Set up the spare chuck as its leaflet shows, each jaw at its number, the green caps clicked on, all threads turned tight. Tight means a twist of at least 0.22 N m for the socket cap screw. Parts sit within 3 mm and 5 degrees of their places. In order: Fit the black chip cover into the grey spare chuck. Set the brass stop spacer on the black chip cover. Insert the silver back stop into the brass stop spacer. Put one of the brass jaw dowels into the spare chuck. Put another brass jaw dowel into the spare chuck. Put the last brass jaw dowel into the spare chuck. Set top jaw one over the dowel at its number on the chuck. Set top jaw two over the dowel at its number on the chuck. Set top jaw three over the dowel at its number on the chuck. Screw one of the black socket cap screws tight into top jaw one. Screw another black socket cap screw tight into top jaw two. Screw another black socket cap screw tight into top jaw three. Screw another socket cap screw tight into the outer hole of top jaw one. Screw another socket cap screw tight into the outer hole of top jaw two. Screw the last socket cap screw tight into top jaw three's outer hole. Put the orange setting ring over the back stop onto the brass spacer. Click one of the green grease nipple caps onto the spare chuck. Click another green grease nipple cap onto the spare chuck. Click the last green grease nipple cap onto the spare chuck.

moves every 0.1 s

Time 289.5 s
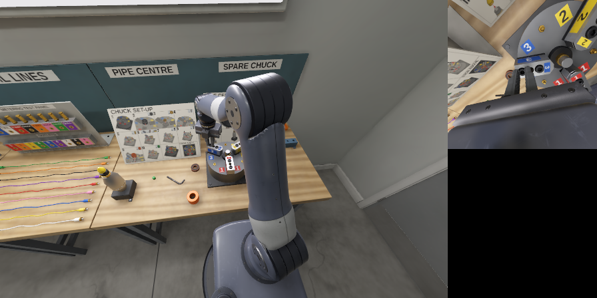C550 R480642373500600500592500461014e512541306 E495550

R500500499500556500500
R500500499500555500500
R500499499500555500500
R500499499500556500500
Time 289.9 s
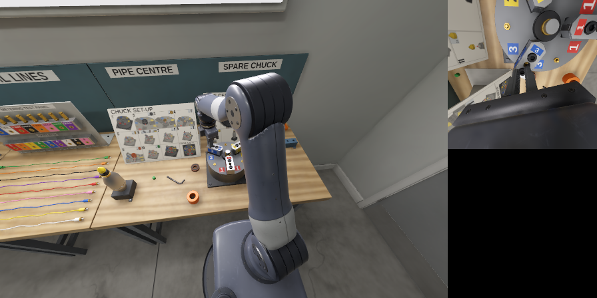C550 R480643373500600500542500409014e512541307 E495550

R500499499500556500500
R500499499500555500500
R500499499500556500500
R500499499501556500500
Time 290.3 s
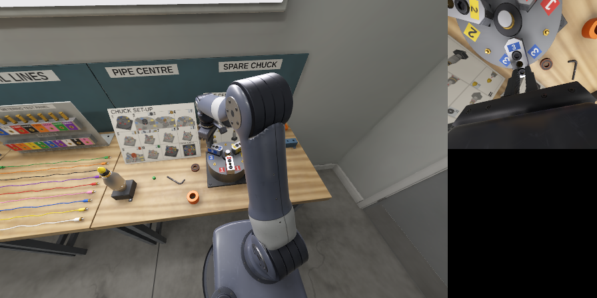C550 R480643373500600500452499412015e512541307 E495550

R500499499500543500500
R500499499500523500500
hold
hold
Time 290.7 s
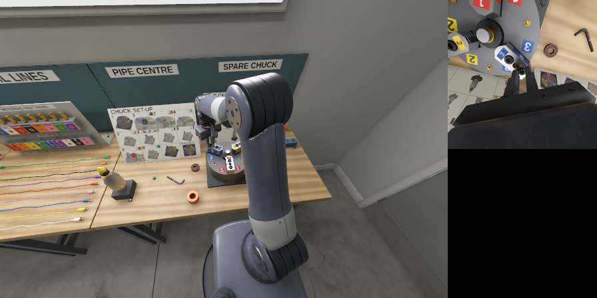C550 R480643373500600500422500438015e512541306 E495550

R501500499500500500510
R501500499500500500509
hold
R501499499
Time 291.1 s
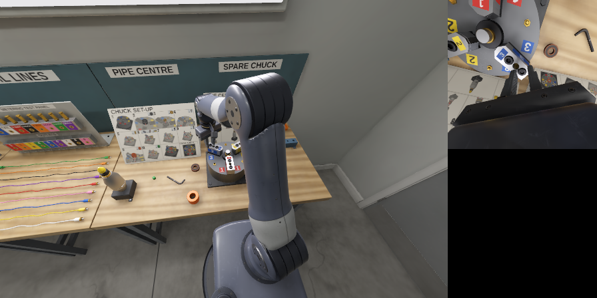C550 R480643373500600500421500438024e512541306 E495550

R501498499
R500493497500499500500
R499488493500498500540
R496489480500495500540
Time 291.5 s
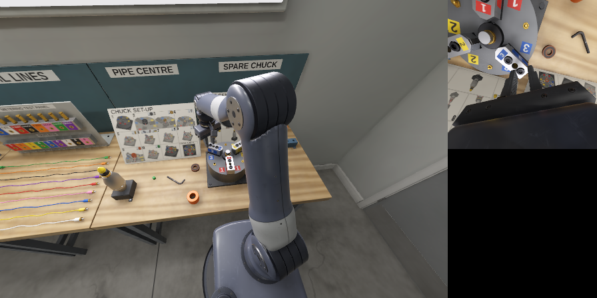C550 R480640372500600500422500437024e512540305 E495550

R492494465500492500540
R487502453500490500540
R484508447500488500532
R483515446499488500500
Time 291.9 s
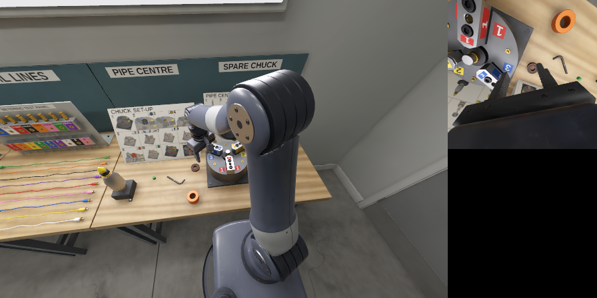C550 R473642350500600500434501425064e513535294 E495550

R482520446499487501500
R482524450500488501500
R482527451500488500500
R483530455499488500500
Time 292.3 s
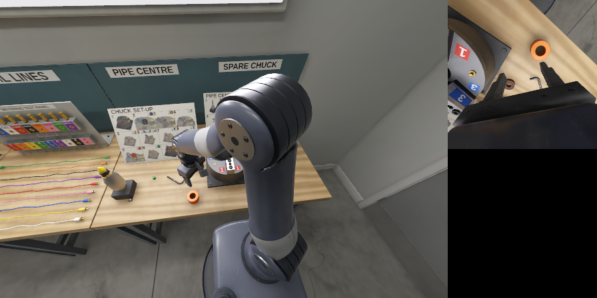C550 R465653329501600500449501414074e509534287 E495550

R484531459499488500500
R489526471500491501500
R493520482500494501500
R497511492
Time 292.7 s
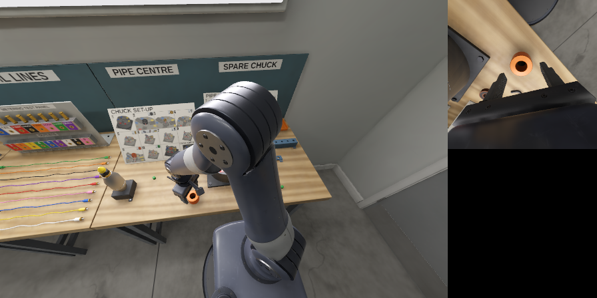C550 R460663318500600500460500408074e501536287 E495550

hold
R501499500
hold
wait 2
R501499501
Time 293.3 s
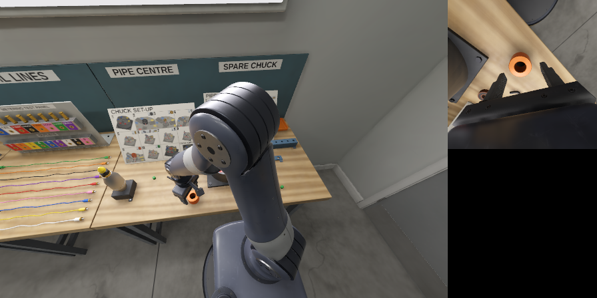C550 R460663317500600500460500408074e501537287 E495550

R502499502
hold
hold
hold
R502509501
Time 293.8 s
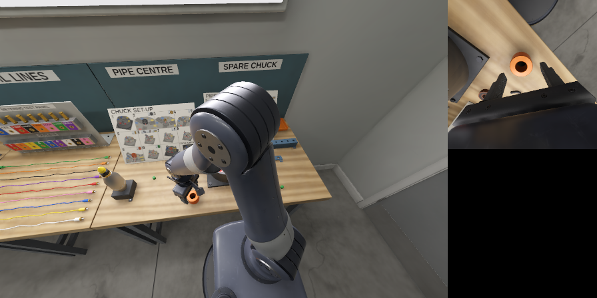C550 R460663318500600500460500408074e501537287 E495550

R503518502
R503515502
R502507500
R502504499
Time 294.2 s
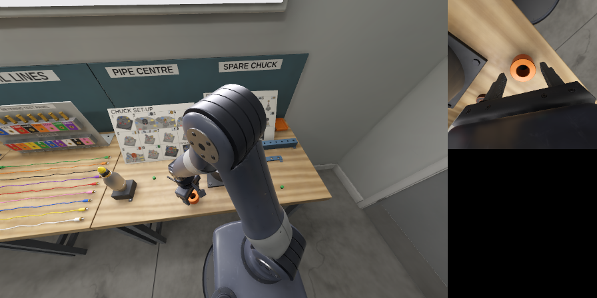C550 R461669318500600500460500408074e497539290 E495550

R501503500500500500460
R501501500500500500460
R501499500500500500460
R501499500500500500460
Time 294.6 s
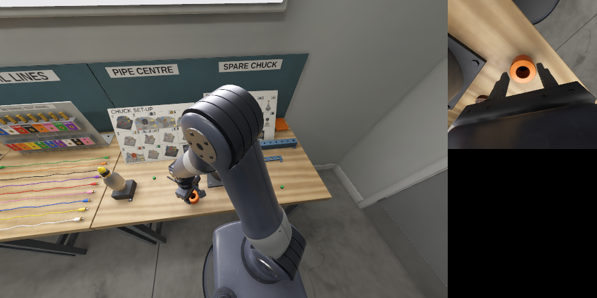C550 R461670318500600500460500408061e497539291 E495550

R501500500500500500460
R501500500500500500490
R501498500500500500490
R504488502500500500490
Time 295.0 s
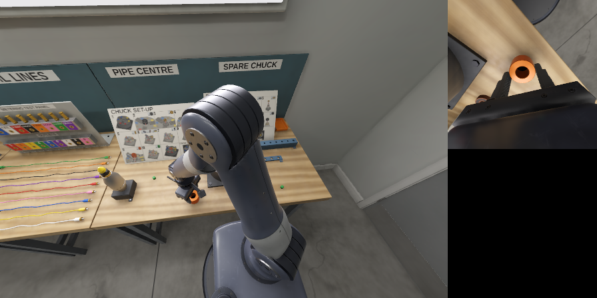C550 R461669319500600500460500408053e497539291 E495550

R508475506
R516463514
R523456521
R528454528
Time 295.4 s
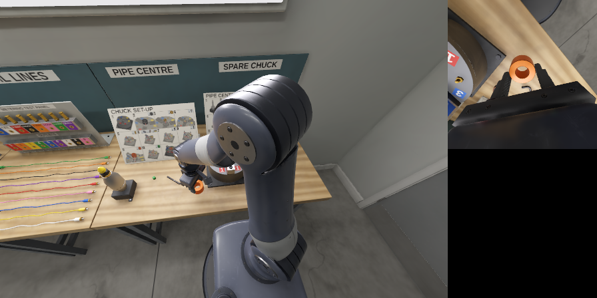C550 R469653326500600500460500408053e509534286 E495550

R531457532
R534463535500500500500
R536466538
R537471541
